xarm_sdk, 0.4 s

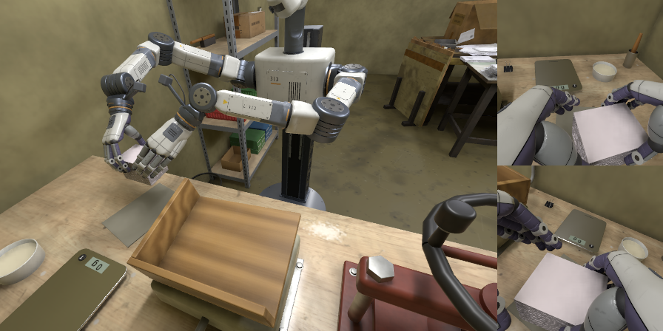R 654 -286 149, -2 34 -94, 100 6 0, 72, tips 15 4 124, 21 91 126, 4 91 125, -13 91 122, -28 88 109. L 648 -218 175, 4 -67 -74, -100 -7 2, 96, tips 15 12 123, 21 -106 124, 4 -106 125, -13 -107 122, -28 -104 102. Base. Camera 983 277 519, -69 -39 -61, -43 90 -8
right.set_servo_cartesian([654.3, -286.4, 148.7, -179.8, -19.8, 93.2])
right.set_gripper_position(640)
right.move_thumb(15.5, 3.9, 124.3)
right.move_index(20.7, 91.0, 125.6)
right.move_middle(4.0, 91.5, 125.2)
right.move_ring(-12.8, 91.5, 121.8)
right.move_little(-27.6, 88.1, 108.8)
left.set_servo_cartesian([648.5, -217.7, 175.1, 178.8, -42.5, -85.2])
left.set_gripper_position(850)
left.move_thumb(15.1, 12.0, 123.1)
left.move_index(21.1, -105.7, 124.2)
left.move_middle(4.0, -106.2, 125.3)
left.move_ring(-12.5, -106.9, 121.6)
left.move_little(-28.1, -104.4, 102.2)
base.move(0.0, 0.0, 0.0)

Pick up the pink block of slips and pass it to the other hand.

right.set_servo_cartesian([657.0, -285.0, 149.9, -180.0, -20.3, 93.6])
right.set_gripper_position(507)
right.move_thumb(17.4, 38.0, 120.2)
right.move_index(20.1, 72.6, 125.3)
right.move_middle(4.0, 82.3, 124.3)
right.move_ring(-12.5, 85.7, 122.2)
left.set_servo_cartesian([652.7, -234.9, 155.1, 179.0, -42.5, -85.2])
base.move(0.0, 0.1, 0.0)
